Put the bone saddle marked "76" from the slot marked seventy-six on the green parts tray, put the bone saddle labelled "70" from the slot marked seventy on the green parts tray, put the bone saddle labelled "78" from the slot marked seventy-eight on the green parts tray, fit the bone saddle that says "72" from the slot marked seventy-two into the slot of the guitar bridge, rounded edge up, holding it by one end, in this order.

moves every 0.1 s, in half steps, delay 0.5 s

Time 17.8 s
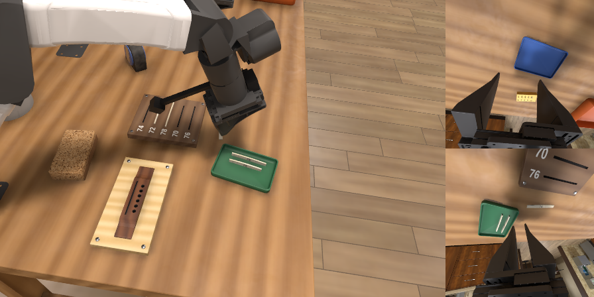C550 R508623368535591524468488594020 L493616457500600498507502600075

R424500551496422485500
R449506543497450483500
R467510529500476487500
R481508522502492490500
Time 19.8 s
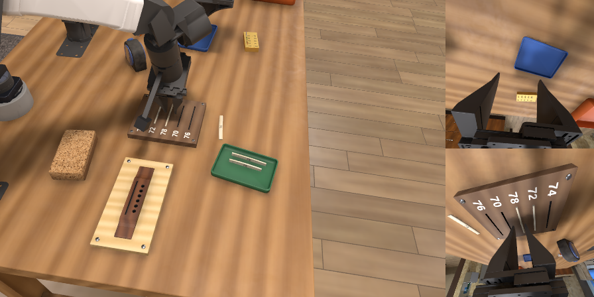C550 R480634390508592540402501519020 L493616457500600498507502600075

hold
hold
hold
hold
R488496503501498503500
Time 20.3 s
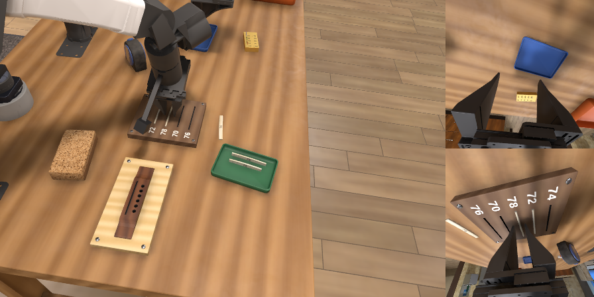C550 R480635390508592539402500519016 L493616457500600498507502600075

R489458504503498499500
R488440503504500500500
R491428500503504499500
R506412487503522499500
R526404472502544496500
R554418455505574494500
R580444438505602494500
R600476423505620498500
R611498421503630497500
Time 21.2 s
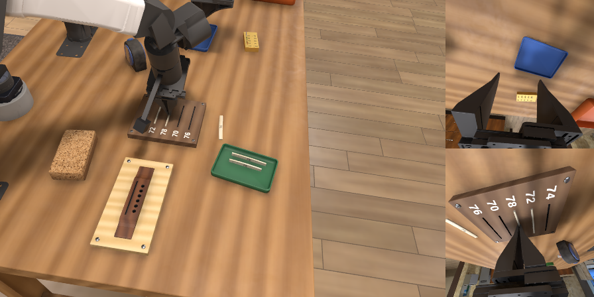C550 R479634390507592539402500519002 L493616457500600498507502600075

R607502422503632499500
R597504419499632502500
R588510415500632504500
R584512409499634506500
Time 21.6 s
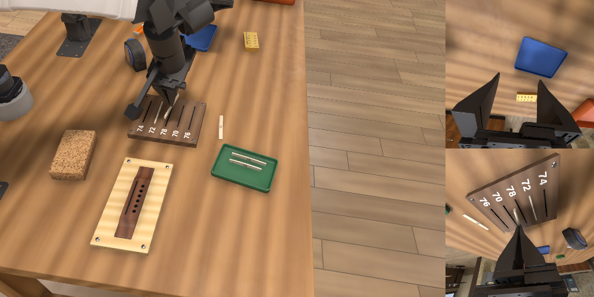C550 R483626386515591538408499540002 L493616457500600498507502600075

R581510405499632506500
R581508405500628504500
R581518410499616502500
R577530414499598502500
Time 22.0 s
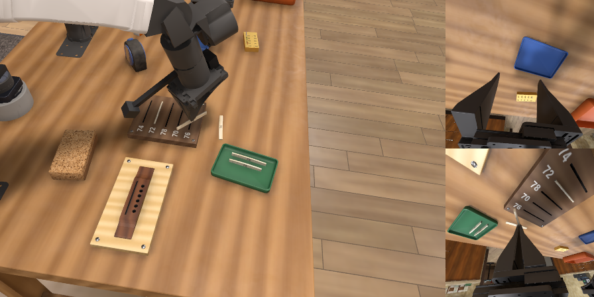C550 R496625374532592525444497583002 L493616457500600498507502600075

R572542430498568499500
R560552446498538499500
R532564464498518504500
R507568479502506510500
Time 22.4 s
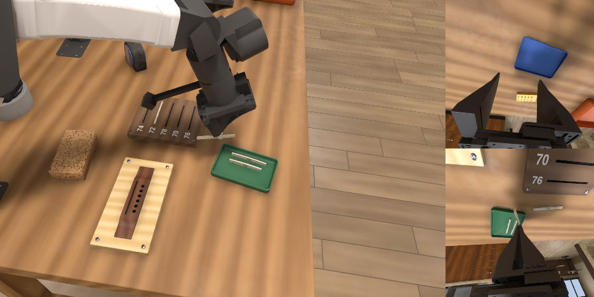C550 R509625362540591506498495600002 L493616457500600498507502600075

R502556490503502508500
R500548496
hold
hold
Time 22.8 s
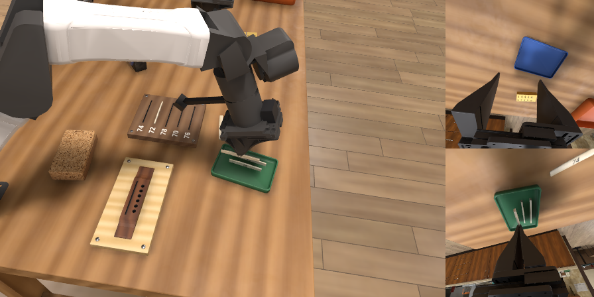C550 R520628352541591492534493594002 L493616457500600498507502600075

R501548498504504506500
R503556497505506504500
R502564496
R498568495
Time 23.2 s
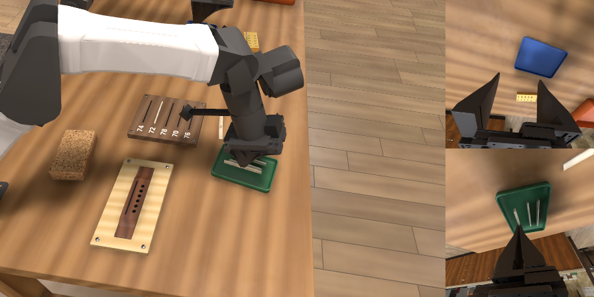C550 R521632350539592491536494593002 L493616457500600498507502600075

R496564494504506506500
R498554495
R500544496
hold
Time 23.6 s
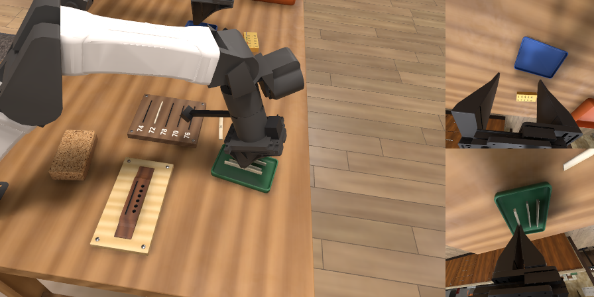C550 R522633350540591491536493593002 L493616457500600498507502600075

hold
R499522497501502503500
R499504497500500500513
R499500497
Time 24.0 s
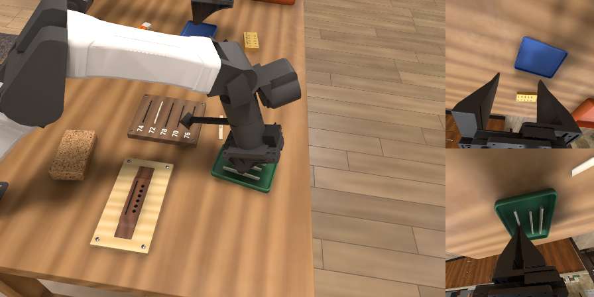C550 R521637350539592491537493593002 L493616457500600498507502600075

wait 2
R499496497
R499466497501500498500
R497432497502498496500
R491406505502490496500
R485388517502476496500
R458398533497446503500
R426418545491414509505
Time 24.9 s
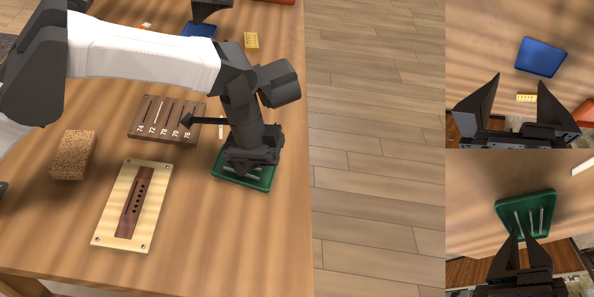C550 R521637349539592491537493593015 L493616457500600498507502600075

R406440565488388512500
R397460580486374511500
R380480579484368517500
R369490569481366522500
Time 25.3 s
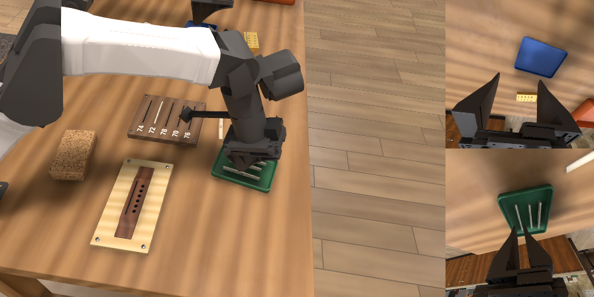C550 R521631350539592492534494594015 L493616457500600498507502600075

R369494560480366524500
R372490558481366522500
R379488556484368519500
R385488559485370517500
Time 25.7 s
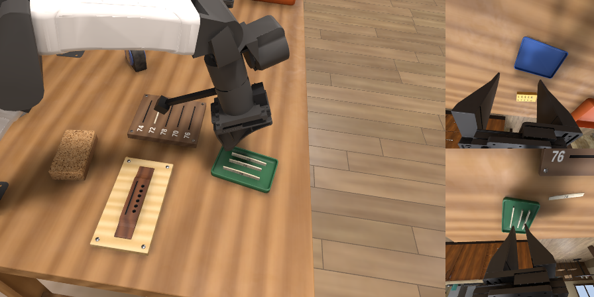C550 R511624358536593503491500600020 L493616457500600498507502600075

R389492559489380515500
R398496559492396512500
R418504554497422505500
R442508550503450499500
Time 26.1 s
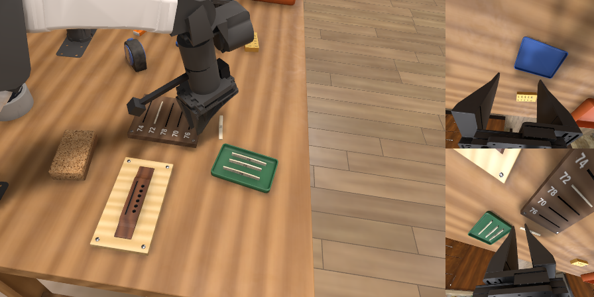C550 R494626369521597511437505577020 L493616457500600498507502600075

R461510537506474496500
R476506528509490495500
R488498521
hold
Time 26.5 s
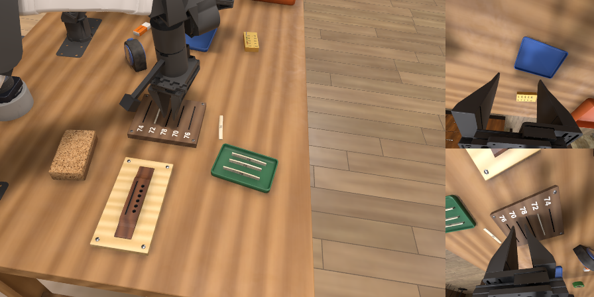C550 R479627379508599512406503534020 L493616457500600498507502600075

R497482516
R498480514509500495500
R496480514
hold
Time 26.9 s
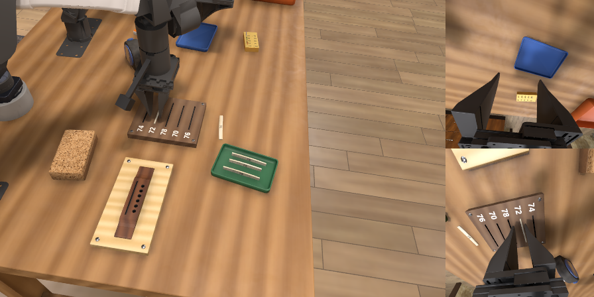C550 R472632383504599511402501519020 L493616457500600498507502600075

R495486511
R499516506499496497500
R502544501494494499500
R502556496491492500500
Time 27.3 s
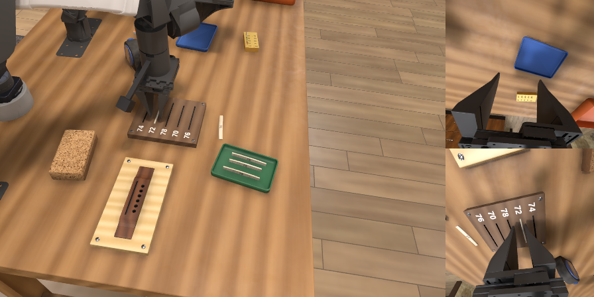C550 R472632383504599512402502519020 L493616457500600498507502600075

R500558496
R496558494490494502500
R494552493
R497540497493496501500
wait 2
R497538497493496501480
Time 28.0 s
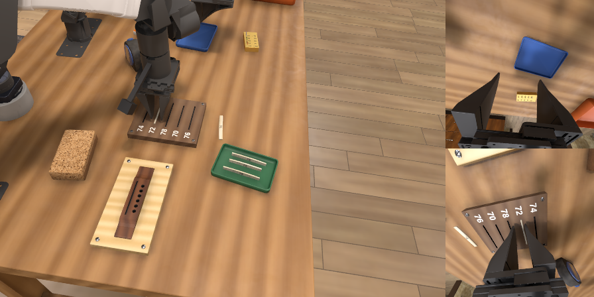C550 R473635384505599511402503518020 L493616457500600498507502600075

hold
R498538495493496501500
hold
hold
hold
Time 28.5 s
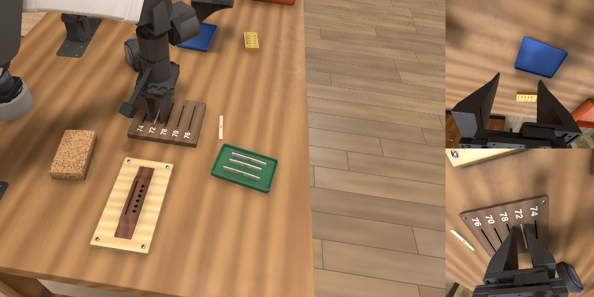C550 R472637383504599510402502518020 L493616457500600498507502600075

R502522492492496503500
R500504491
R500470491494496499500
R502438490498496495500
R508416488502496492500
R516408481505496489500
R517420455508496482500
R516440423512494479500
R506466388514496480500
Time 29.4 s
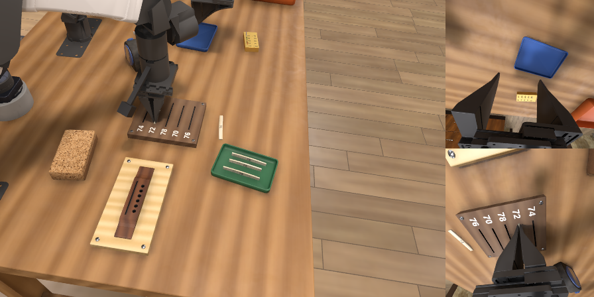C550 R472636383503600509402502518002 L493616457500600498507502600075

R493492367513494486500
R491504366513494486500
R494504374514490484500
R501500379514488480500
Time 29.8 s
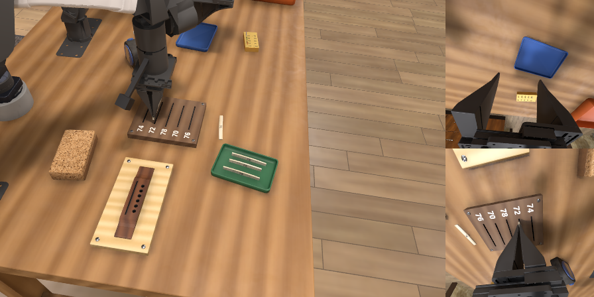C550 R472629382505599510401503517002 L493616457500600498507502600075

R505496379515488478500
R507500384512490479500
R507506393510492483500
R504514416507492485500
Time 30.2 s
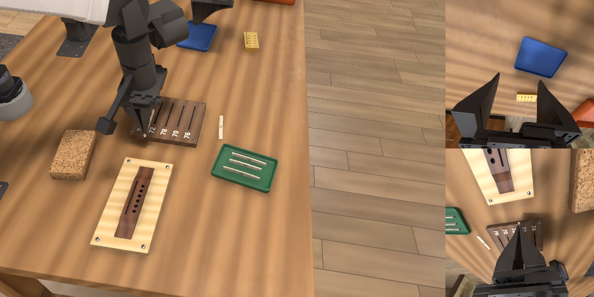C550 R470627362509599513402507518002 L493616457500600498507502600075

R503518437
R501518459506492492500
R501514474505494494500
R504508486
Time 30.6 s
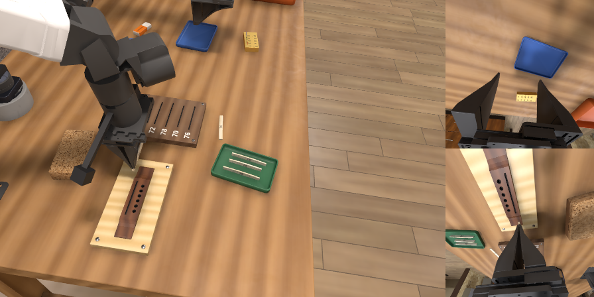C550 R468628342515598516403512519002 L493616457500600498507502600075

hold
hold
hold
R507494485496500498500
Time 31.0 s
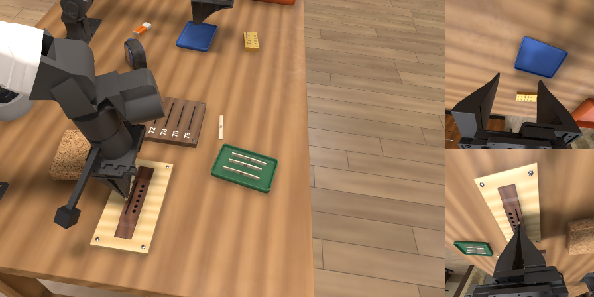C550 R467631329518597516403514519002 L493616457500600498507502600075

R508496473490500502500
R507506470488502501500
R507518475
R502524481
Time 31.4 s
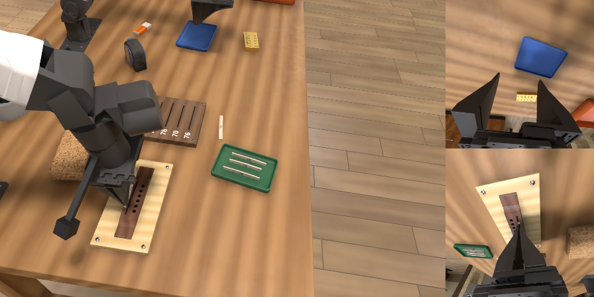C550 R467632327518597517403515518002 L493616457500600498507502600075

R500526487495500502500
hold
R496520489497500503500
hold
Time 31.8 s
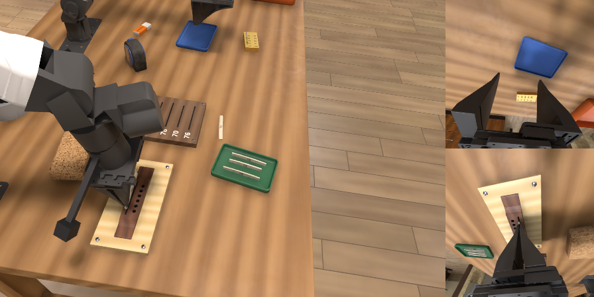C550 R467632325518597515403515518002 L493616457500600498507502600075

hold
R466522497499502517500
R437528502502502529500
R418530502502504538500
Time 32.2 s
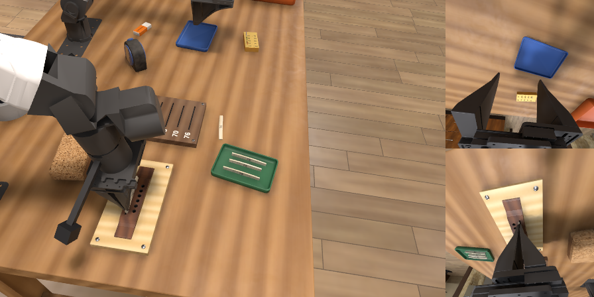C550 R467634324518597514403515518002 L493616457500600498507502600075

R404530502501504545500
R399530499502506547500
R397530499502506547500
hold
R399528499
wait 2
R428522498505502542500
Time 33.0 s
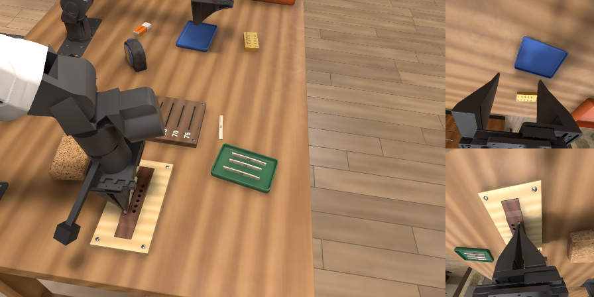C550 R466634325516598514403513518002 L493616457500600498507502600075

R453518496507498536500
R468514494506496536500
R474510490504496535500
R475508482498498532500
R473506472493500530500
R463510465489500528500
R455514464486500525500
R454514466487500523500
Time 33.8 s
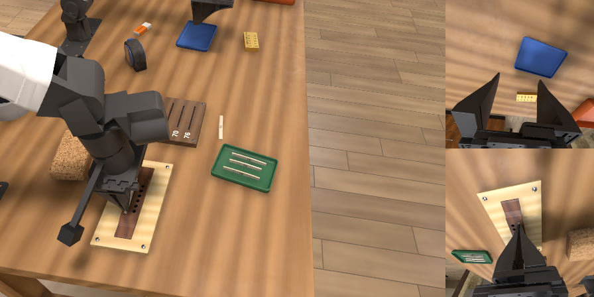C550 R466634324511598516402508518002 L493616457500600498507502600075

hold
hold
R472514474481504513500
R488516479475506506500
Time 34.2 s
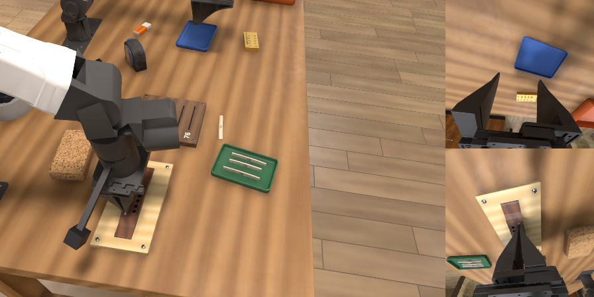C550 R466635323504599516402501518002 L493616457500600498507502600075

R497516483472506503500
R501516487471504502500
R498520490476504504500
R494524493480502506500
R494524495
R494524493488502508500
hold
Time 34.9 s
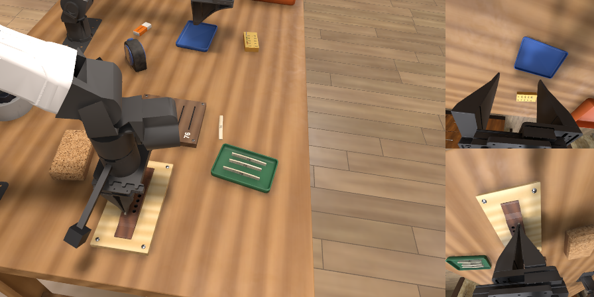C550 R466635324504599513402502517002 L493616457500600498507502600075

hold
R495512496496500505500
R498502499499500502516
R498500499500500500500
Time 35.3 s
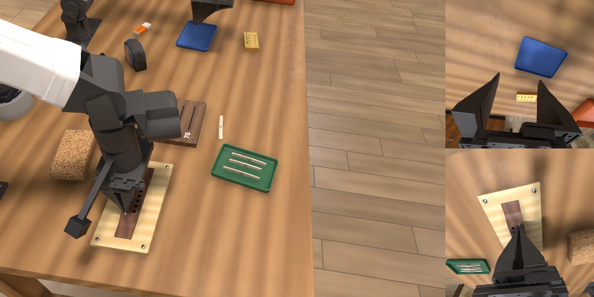C550 R467636324505600506402504518002 L493616457500600498507502600075

hold
hold
R489500499
R489484499
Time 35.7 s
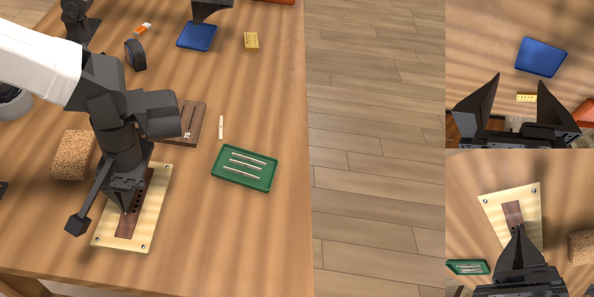C550 R467636324505600505402504518004 L493616457500600498507502600075

R487464500501500503500
R484446501500500504500
R484428501501500503509
R475408502
R459398499500502500516
R436398495502502501500
R424402493501502503508
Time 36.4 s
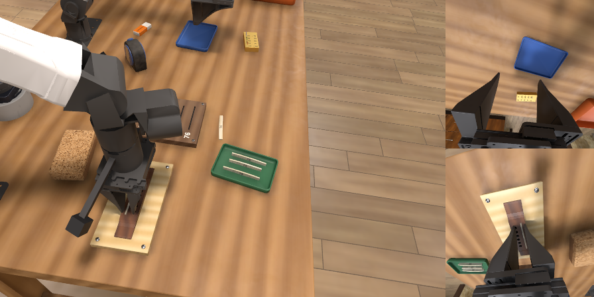C550 R467635324505600505402504518018 L493616457500600498507502600075

R427416495502502501500
R439432498501500498500
R460454501
R477470502
